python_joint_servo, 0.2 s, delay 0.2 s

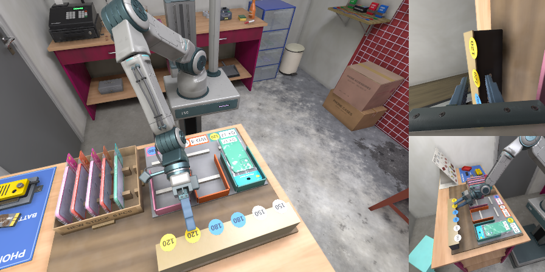R joints 50 47 40 109 -13 -28 67, 723 -155 95, 91 3 -41, -41 -1 -91, 32. Torso joints 516. Base. Camera 899 -163 595, -67 18 -73, 26 96 -1
arm.servo_j([0.867, 0.828, 0.699, 1.901, -0.228, -0.488, 1.168])
arm.gripper.move(0.032)
torso.move(0.516)
base.move(0.000, 0.000, 0.000)

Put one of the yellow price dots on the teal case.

arm.servo_j([0.858, 0.837, 0.695, 1.887, -0.225, -0.487, 1.164])
